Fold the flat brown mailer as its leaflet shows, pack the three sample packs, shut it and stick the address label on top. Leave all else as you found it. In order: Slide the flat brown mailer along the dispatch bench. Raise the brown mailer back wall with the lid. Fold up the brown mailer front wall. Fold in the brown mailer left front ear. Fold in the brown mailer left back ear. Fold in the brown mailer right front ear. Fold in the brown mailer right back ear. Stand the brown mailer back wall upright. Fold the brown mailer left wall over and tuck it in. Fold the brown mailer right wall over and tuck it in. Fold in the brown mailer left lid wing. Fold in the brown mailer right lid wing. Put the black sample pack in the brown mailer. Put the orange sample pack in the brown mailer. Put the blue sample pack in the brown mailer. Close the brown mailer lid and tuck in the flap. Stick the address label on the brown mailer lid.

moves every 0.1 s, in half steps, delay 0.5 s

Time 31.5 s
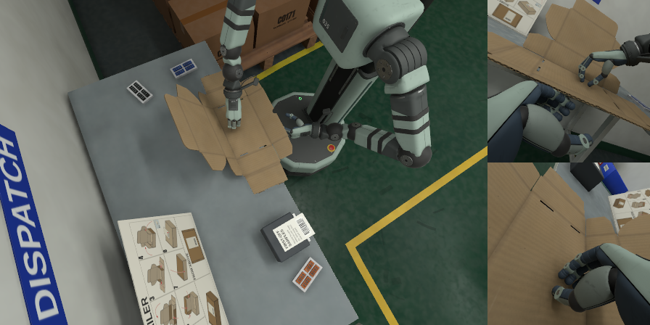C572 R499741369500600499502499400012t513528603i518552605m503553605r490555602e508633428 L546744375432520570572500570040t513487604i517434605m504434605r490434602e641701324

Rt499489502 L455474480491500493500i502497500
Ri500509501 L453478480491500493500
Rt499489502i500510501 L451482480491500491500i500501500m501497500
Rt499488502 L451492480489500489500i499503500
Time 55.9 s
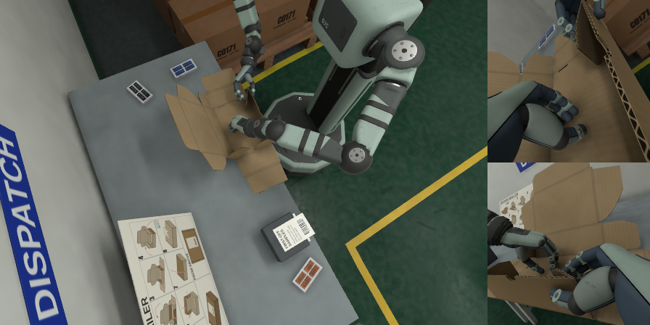C572 R510731392539534414409500459021t514524603i517557604m503557604r490558603e494676490 L505742361498600500575501434014t513473603i517447605m504446605r490445602e580675311

R501496536t500490500i501504500m500506500r500505500 Lt497520503i500497501
R502496530t500491501i500506500m500508500r500507500 Lt497520502
R501498514t500491501i500509500m500509500r500509500 Lt497521501
Rt500495500r500506500 Lt497521501
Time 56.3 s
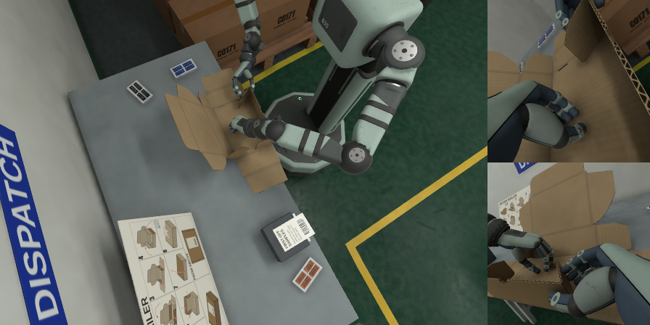C572 R509731396539534414409500459030t513519603i517563605m503561605r490564603e495674494 L505742361499600500576501434012t514472604i517449604m504446605r490445602e580675311

Lt497521502
R502500496 Lt497521502
Lt497522502
Lt497522501i500499500
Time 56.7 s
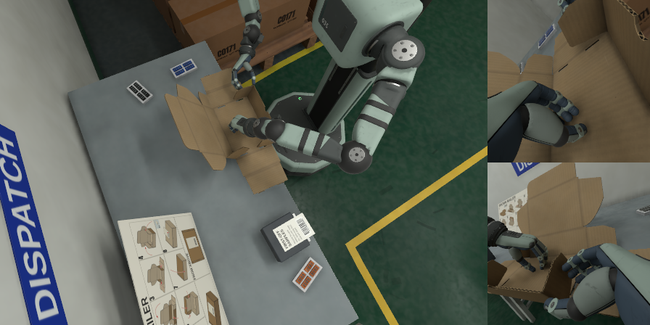C572 R508730404539534414409500459045t512510604i518568605m503568605r490569602e497671501 L505742361499600500575501434014t513473605i517446605m504446605r490445602e580675311

R500502496
Lt497522501
R502500496
hold
hold
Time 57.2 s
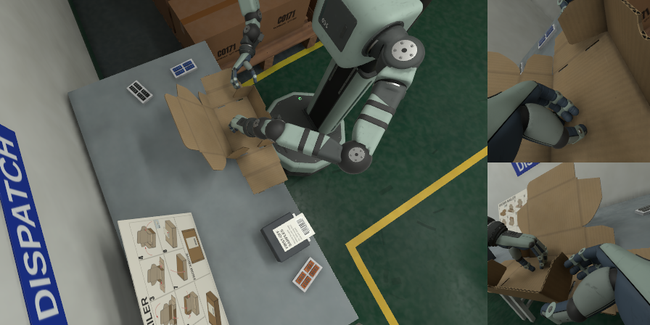C572 R508730404539534414409500459057t512505604i518574605m503574605r489574602e497671501 L505742361499600500575501434015t513474604i517446605m504446605r490445602e580675311

R462502495t500501500i500499500m500499500r500499500e498488502
R420504494t500507500i500498500r500496500e494476500
R392506493t501520499i500490500m500495500r500495500e493478493 Li501499500
R382508494502500500500t500503500i500498500m500497500r500498500
R378512496t500499500m500499500r500498500
